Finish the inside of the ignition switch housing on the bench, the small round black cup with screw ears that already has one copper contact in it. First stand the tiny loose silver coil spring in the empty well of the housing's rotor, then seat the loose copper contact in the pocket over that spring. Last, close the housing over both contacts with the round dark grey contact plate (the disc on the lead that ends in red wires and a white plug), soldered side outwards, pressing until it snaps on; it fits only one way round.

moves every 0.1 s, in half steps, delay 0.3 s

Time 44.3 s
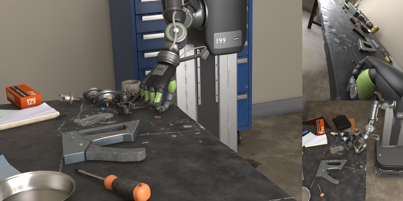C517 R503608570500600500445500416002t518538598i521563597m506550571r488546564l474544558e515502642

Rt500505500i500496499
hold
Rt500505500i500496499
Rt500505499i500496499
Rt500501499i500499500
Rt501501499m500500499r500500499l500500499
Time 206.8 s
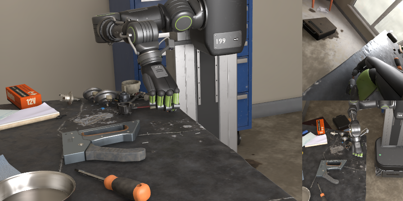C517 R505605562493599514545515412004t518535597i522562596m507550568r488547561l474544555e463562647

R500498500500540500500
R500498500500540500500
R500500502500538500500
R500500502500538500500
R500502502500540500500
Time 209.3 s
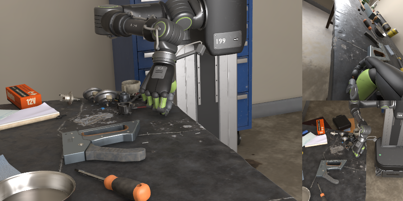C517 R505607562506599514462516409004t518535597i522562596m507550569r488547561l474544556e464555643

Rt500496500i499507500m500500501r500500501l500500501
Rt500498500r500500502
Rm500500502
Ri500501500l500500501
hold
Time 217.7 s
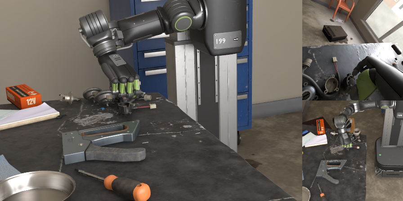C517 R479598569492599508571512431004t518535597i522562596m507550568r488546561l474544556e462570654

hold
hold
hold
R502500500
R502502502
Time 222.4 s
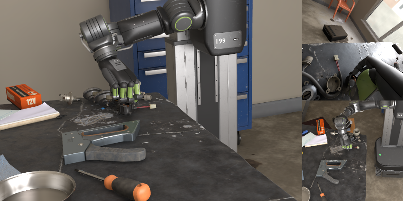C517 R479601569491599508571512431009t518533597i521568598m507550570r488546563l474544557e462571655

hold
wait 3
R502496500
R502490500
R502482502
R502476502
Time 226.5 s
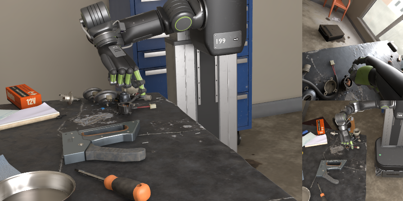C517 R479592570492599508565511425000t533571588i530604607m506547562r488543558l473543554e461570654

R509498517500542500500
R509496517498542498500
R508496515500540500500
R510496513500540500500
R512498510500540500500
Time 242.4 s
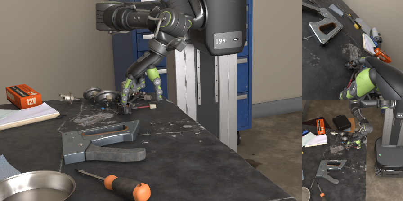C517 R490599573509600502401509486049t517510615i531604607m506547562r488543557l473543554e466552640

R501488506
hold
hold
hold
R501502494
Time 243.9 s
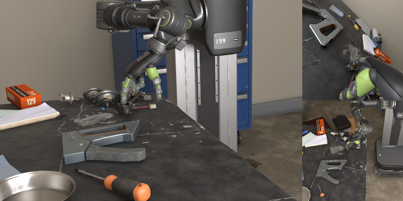C517 R490598572509600502401509486049t517510615i531604607m506547562r488543557l473543554e467551640

R502504500
hold
R502502502
hold
hold
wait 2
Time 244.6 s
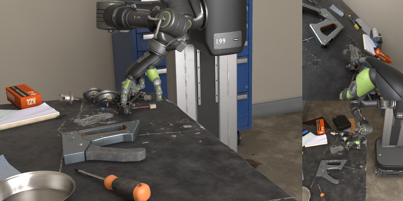C517 R490599572509600502401509486049t517510615i531604607m506547562r488543557l473543554e467551640

R500500502
hold
hold
R501498504
hold
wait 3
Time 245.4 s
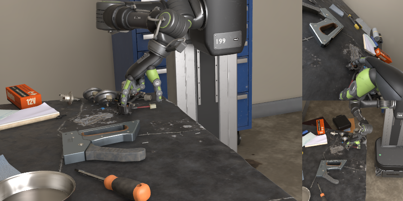C517 R490599572509600502401509486049t517510615i531604607m506547562r488543557l473543554e466551640

hold
hold
hold
hold
hold
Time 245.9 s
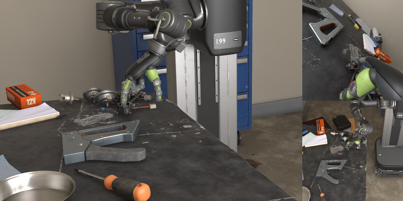C517 R490599572509600501401509486049t517510615i531604607m506547562r488543557l473543554e466551640

R500496500
R502494502
R505494503
R507496505
R507498505
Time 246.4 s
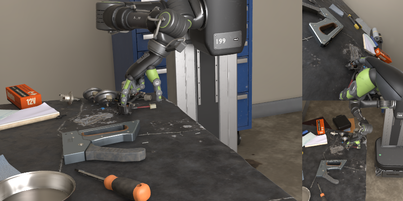C517 R490599572509600502401509486049t517510615i531604607m506547562r488543557l473543554e466551640

hold
hold
R500500502
hold
hold
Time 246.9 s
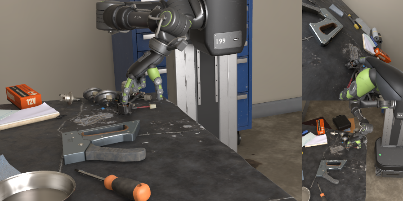C517 R491599573509600501401509486049t517510615i531604607m506547562r488543557l473543554e466551640

hold
hold
hold
R500500502
hold
R502502502
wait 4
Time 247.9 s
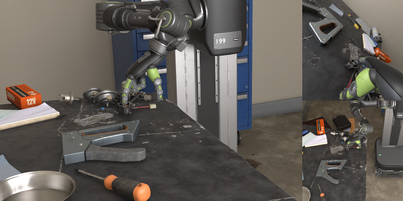C517 R491599573509600501401509486049t517510615i531604607m506547562r488543557l473543554e466552640

hold
hold
hold
R500498502
R498498502
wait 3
R502496500
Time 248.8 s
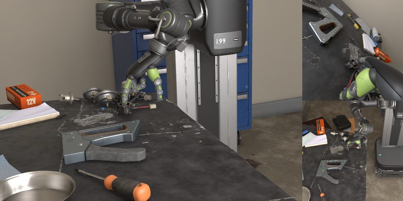C517 R491599573509600501401509486049t517510615i531604607m506547562r488543557l473543554e466552640

R502490502
R500486502
R498484502500498500500
R490488500500494502500
R480490499500488502500
R467490499500482500500
R455488499500476500500
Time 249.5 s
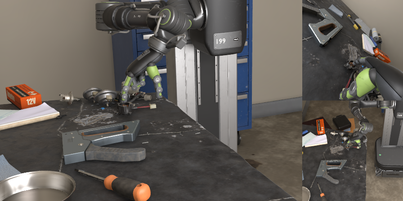C517 R491597573509600501401509485049t517510615i531604607m506547562r488543557l473543554e466552641

R434490494498470500500
R414492491498464500500
R397500489500462500500
R393506488500462502500
R411508489498468502500
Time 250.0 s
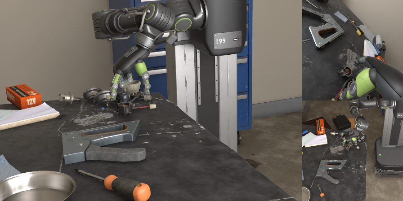C517 R481595572509600503406509468049t517510615i531604607m506547562r488543557l473543554e462560647

R434506490498476502500
R452504493498484502500
R463502493500488502500
R477500497500492500500
R492498499
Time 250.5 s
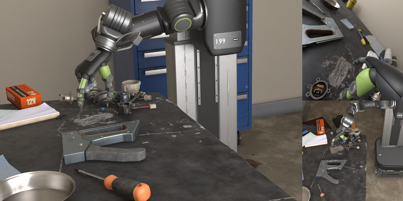C517 R458596570508600505419509443049t518510615i531604607m506547562r488543557l473543554e461572657

R500498500
hold
hold
R533496505500512502500
R568492510500522500500
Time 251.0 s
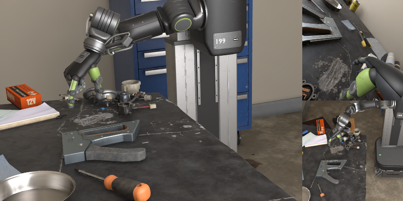C517 R452596569507600506422509438049t518510615i531604607m506547562r488543557l473543554e461573658

R601488513500532500500
R614488515500538500500
R613492513500542500500
R605496511500540500500
R584500506502536500500
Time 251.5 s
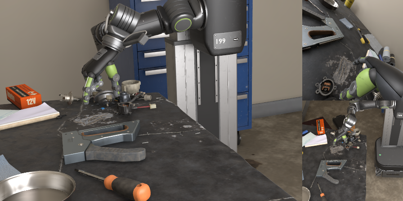C517 R466595571508600504413509451049t518510615i531604607m506547562r488543557l473543554e461570655

R563504503502530500500
R542504500502524498500
R530504500500516498500
R518504499500508498500
R508508501500504500500
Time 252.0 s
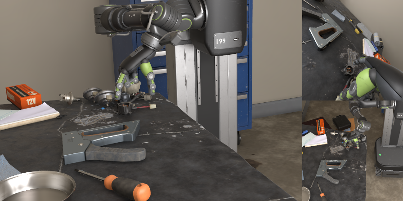C517 R487595572508600502402508480049t518510615i531604607m506547562r488543557l473543554e464555643

R502510500
R502510500
R502506500
hold
hold
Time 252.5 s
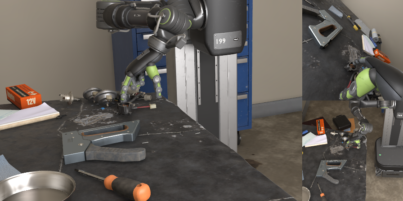C517 R490597572508600501401509486049t518510615i531604607m506547562r488543557l473543554e467551640

R500502502
R500504502
R502506502
R502504502
hold
R500500500
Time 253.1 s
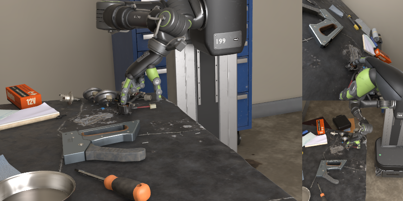C517 R490599572509600501401509486049t517510615i531604607m506547562r488543557l473543554e466551640

R500500500
hold
hold
R502498502
R503498504
hold
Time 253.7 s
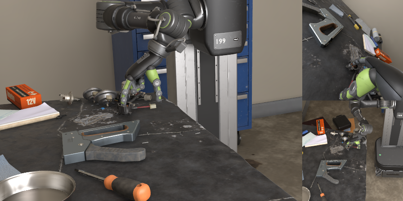C517 R490599572508600501401509486049t517510615i531604607m506547562r488543557l473543554e466551640

R501498506
hold
R503498506
hold
R503498506
R503498504
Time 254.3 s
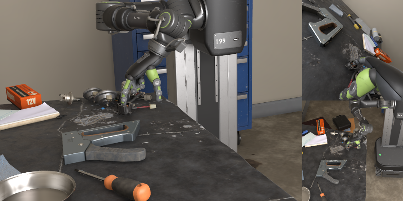C517 R490599573509600501401509486049t517510615i531604607m506547562r488543557l473543554e466552640

hold
hold
R502498500
R502498498
R501498496
hold
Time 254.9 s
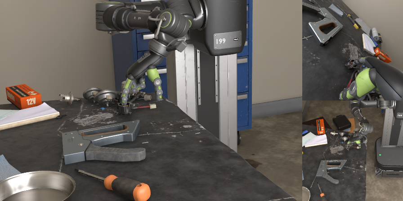C517 R490599573509600501401509486049t517510615i531604607m506547562r488543557l473543554e466552640

R502500500
hold
hold
hold
R502500502
R503500504
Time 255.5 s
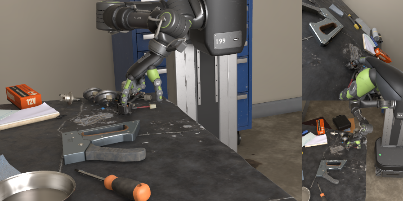C517 R491599573509600501401509486049t517510615i531604607m506547562r488543557l473543554e466551640

hold
hold
hold
hold
hold
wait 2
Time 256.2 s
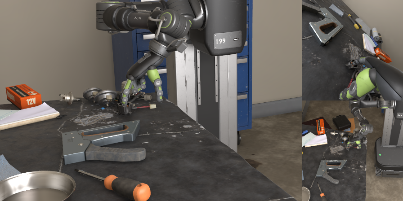C517 R491599573509600501401509486049t517510615i531604607m506547562r488543557l473543554e466551640

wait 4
R500498502
R501498504
R501498504
hold
hold
R504498499
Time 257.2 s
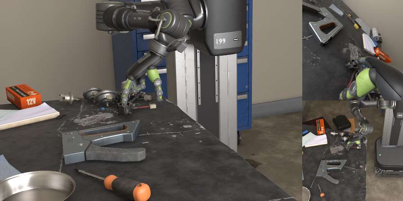C517 R491599573508600501401509486049t517510615i531604607m506547562r488543557l473543554e466552640

hold
hold
R500498502
R498498502
hold
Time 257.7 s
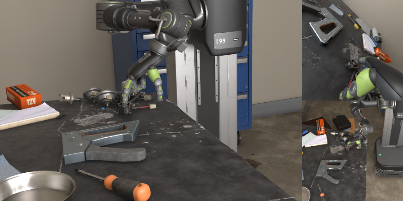C517 R491599573509600501401509486049t517510615i531604607m506547562r488543557l473543554e466551640

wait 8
R502500500
R504500499
hold
R502500500
hold
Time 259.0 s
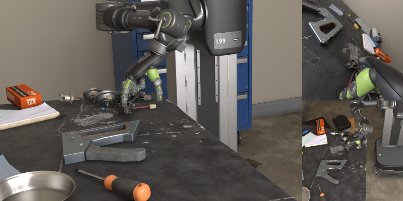C517 R491599573509600501401509486049t517510615i531604607m506547562r488543557l473543554e466552640

hold
R502500502
R502502502
hold
hold
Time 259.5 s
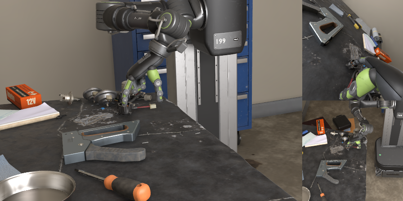C517 R491600573509600501401509486049t517510615i531604607m506547562r488543557l473543554e466551640

hold
hold
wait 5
R500500500
R498498500
R498496500
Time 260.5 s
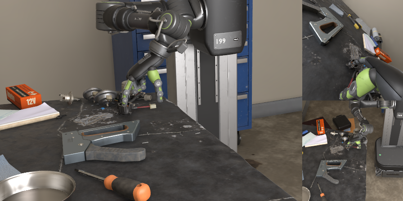C517 R491600573508600501401508486050t517510615i531605607m506547562r488543557l473543554e466552640

R498492500
R500490500
R498488500
R498482500
R496476501
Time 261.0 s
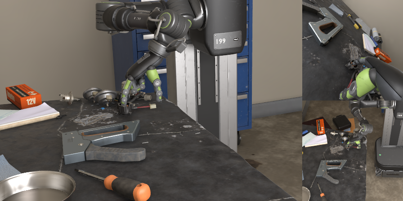C517 R490599573508600501401509486049t517510615i531604607m506547562r488543557l473543554e466552640

R498482500
hold
hold
hold
R500498502t500498500i498500501m500500501
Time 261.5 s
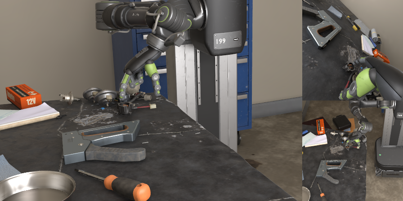C517 R489596573509600501401509486049t517510615i531604607m506547562r488543557l473543554e466551641

Rt499495499i493499501m500501503r500501501
Rt499491499i490497502m500501505r500501503l500500501
Rt499490499i492496502m500502507r500502505
Ri494496501m500502506r500502505l501501503
Ri496497500l501501503
Ri497499500l501501503
hold
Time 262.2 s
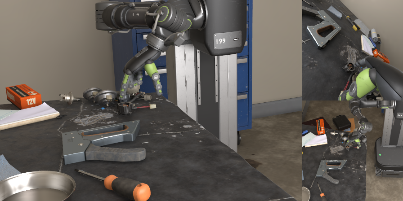C517 R489595573509600501401509486056t517503614i523603608m506548566r488544559l473543554e466552641

R502498500500498500500t500502500i499498501
R498494500498490502500t500508499i499492502
R494490499495482507500t500511500i500490503
R492490501495476509500t500509499i500491502
R492490501495474509500t500510500i500492502
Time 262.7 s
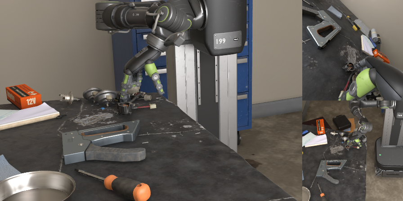C517 R489595573509600501401509486060t516498614i517600609m506549571r488546563l474544558e466552641

R492492499495474509500t500510500i500491502
R490492500493476509500t500510500i500492501
R490494500495476509500t500508500i501489501
R492494499495476509500t500507499i501488500
R492498499495476509500t500507500i501488500
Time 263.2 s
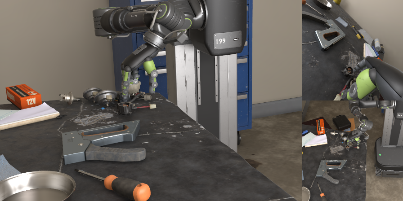C517 R487594573503600499405503468040t516512614i517588612m506549571r488546563l474544558e463557645

R492500501495476509500t500509500i501489499
R490502501495476509500t500510500
R490502500493474509500t500511500i500498500
R490504500493474509500t500504500
R490506500495476509500t500505500i500499500e501542534
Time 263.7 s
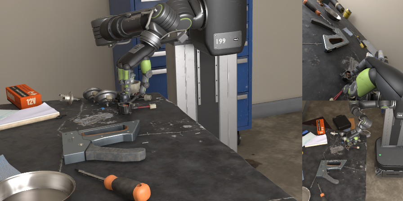C517 R484593572496600494415493447017t516526613i519568613m506549571r488546563l474544558e462565651

R490508500495476509500t500504499
R491508497495476507500t501513496i502489498m501500498r500500499l500500499
R490510500495476509500t500504499i500497500m500501500r501500500l500500499
R490508500495476509500t500498501i500502500r500500501l499500500
Ri499505501m500500501r500500501l500500501
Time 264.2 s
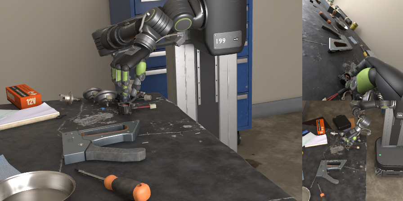C517 R481594572490599488429485431005t516536613i519565613m506549571r488546563l474544558e461575659

R498500500498494502500
hold
R502500500
hold
hold
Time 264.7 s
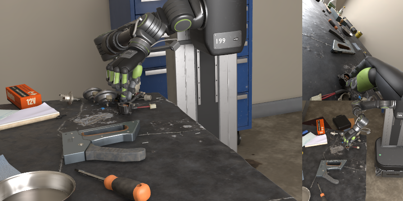C517 R479596571487598484442479422002t516538613i519562612m506550571r488546564l474544558e462579665

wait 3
R504506499
R504512499
R504514499
R502512500
R502510500
R502508500
